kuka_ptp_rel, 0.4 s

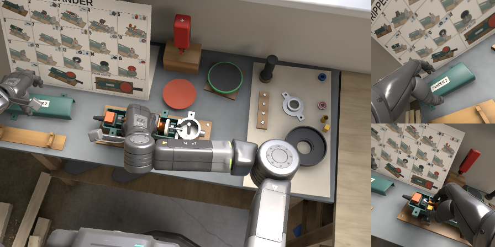R joints 80 9 -87 109 32 -85 108, 447 124 90, 10 34 -93, 99 -4 9, 12, tips 16 30 125, 14 69 126, 7 43 74, -10 39 65, -21 39 58. L joints 94 79 -100 106 64 -50 40, 491 410 62, -1 0 -100, -100 -4 1, 76, tips 15 -1 125, 24 -92 126, 7 -92 126, -10 -40 66, -21 -39 59. Torso joints 257. Base. Camera 72 -94 1143, 36 5 -93, 16 -99 0

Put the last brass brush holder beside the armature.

R: PTP_REL {A1 5.28, A2 2.05, A3 4.06, A4 2.22, A5 7.12, A6 -1.63, A7 -3.58}
R: GRIP(9.6)
R: SET_index({index_x 0.6, index_y -3.7, index_z -0.1})
R: SET_ring({ring_x 0.1, ring_y 0.9, ring_z 0.5})
L: PTP_REL {A1 0.16, A2 0.06, A3 0.09, A4 0.12, A5 0.07, A6 -0.20, A7 -0.03}
L: GRIP(76.3)
SET_torso({t1 -1.0})
